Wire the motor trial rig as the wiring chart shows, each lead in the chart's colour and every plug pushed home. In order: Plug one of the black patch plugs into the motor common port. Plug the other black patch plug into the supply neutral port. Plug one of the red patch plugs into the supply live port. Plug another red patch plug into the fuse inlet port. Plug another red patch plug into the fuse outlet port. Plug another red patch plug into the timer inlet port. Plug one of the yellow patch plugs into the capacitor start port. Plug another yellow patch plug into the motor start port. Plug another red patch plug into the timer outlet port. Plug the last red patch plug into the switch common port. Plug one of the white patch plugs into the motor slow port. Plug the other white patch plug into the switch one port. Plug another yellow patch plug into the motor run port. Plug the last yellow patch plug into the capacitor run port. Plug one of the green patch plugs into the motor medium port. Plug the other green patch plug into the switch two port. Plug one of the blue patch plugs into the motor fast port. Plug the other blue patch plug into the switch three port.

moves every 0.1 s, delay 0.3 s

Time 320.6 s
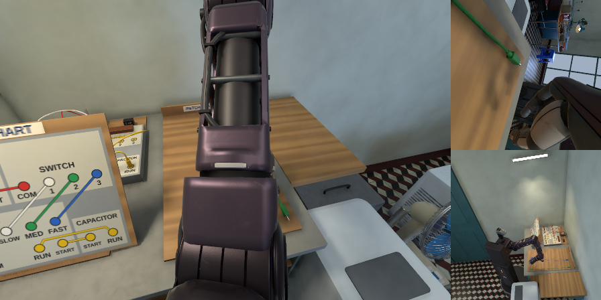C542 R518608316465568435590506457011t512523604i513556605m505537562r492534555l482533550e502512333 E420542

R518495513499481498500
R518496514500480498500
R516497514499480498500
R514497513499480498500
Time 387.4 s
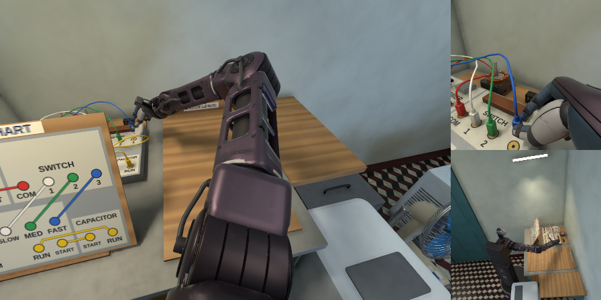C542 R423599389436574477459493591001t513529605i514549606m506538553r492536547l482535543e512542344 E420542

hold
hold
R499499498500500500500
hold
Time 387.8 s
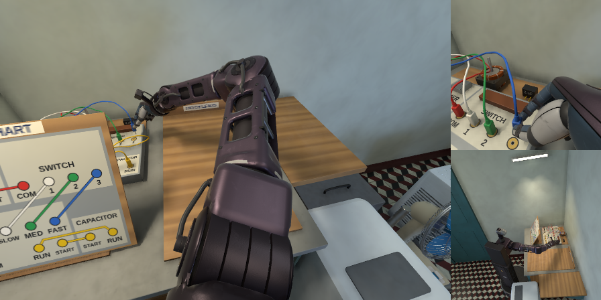C542 R424599390437572472463503593001t512529605i514549606m506538553r492536547l482535543e512544344 E420542

R497501496
R493504491
R492506489e492497501
R494505493e494497500
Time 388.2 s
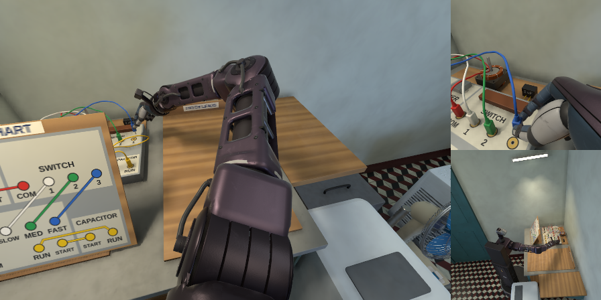C542 R423599390437572472463503593001t512529605i514549606m506538553r492536547l482535543e511543344 E420542

R498504497
R500504499
R500505499
R499504499
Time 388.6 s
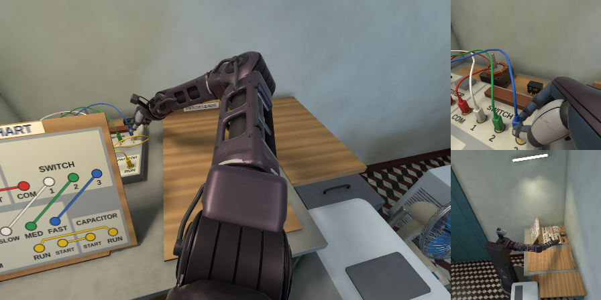C542 R421601387437572473463503593001t512529605i514549606m506538553r492536547l482535543e509542344 E420542

R499504498
R500504498t503515495i503484493
R500503498
hold
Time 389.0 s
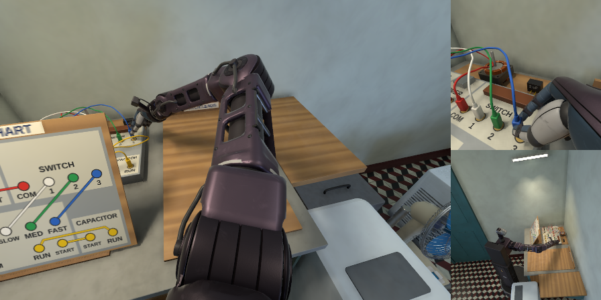C542 R421603387437572473463503593001t512529605i514549606m506538553r492536547l482535543e509543344 E420542

R499501499
hold
hold
R499503499t503523490i500477488
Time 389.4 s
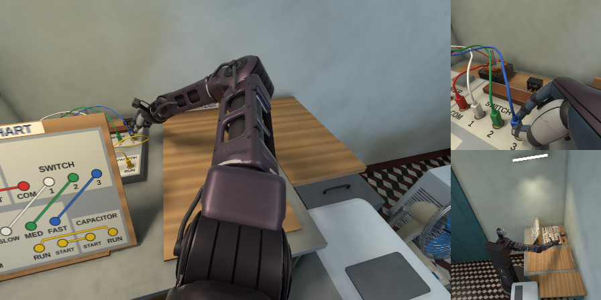C542 R421604387437572472463503593001t514529605i518548606m506538553r492536547l482535543e509544344 E420542

R499505499t504529486i501472484
R499507499i502472484
R499508499t505529486
R499510499
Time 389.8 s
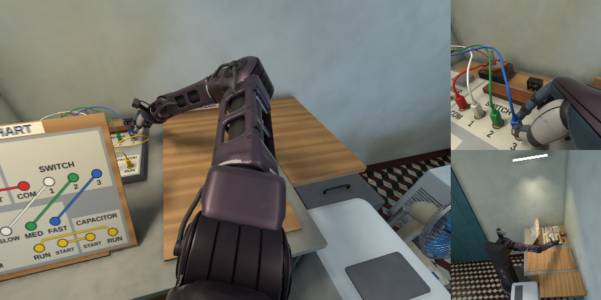C542 R421605387437572472463503593001t513530604i515548605m506538553r492536547l482535543e509545345 E420542

R499511499
R499513498
R498513498
hold
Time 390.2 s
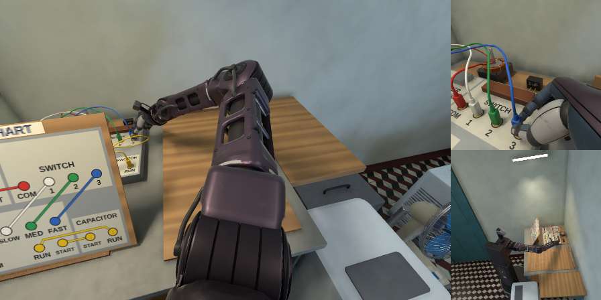C542 R421606388436572473463502593001t515529605i514547605m506538553r492536547l482535543e508547345 E420542

hold
R499504498499500499500t501523491i503479490
R500499499500500500500t500508498i501493498
R499498499t500499500i500501500
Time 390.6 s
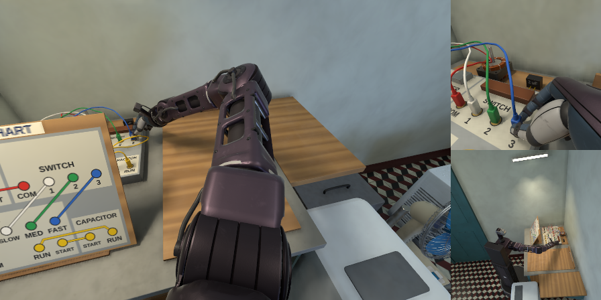C542 R420607388436572473463502593001t516529605i514547605m506538553r492536547l482535543e508548346 E420542

R500498499t500497500i499503500
R504493501t501496500i499505500
R510486505t500494499i499508499m500499504r500500503l500499503
R517478508t498496499i499506500m500499503r500499503
